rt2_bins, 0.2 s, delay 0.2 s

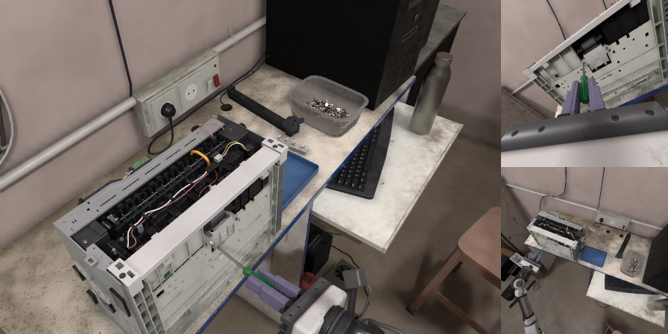R 741 217 942, 100 -3 -7, -5 -94 -33, 15. Camera 543 493 1521, 44 -57 -70, -80 -60 -1

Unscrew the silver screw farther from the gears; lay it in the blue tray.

0 126 128 130 218 125 126 255
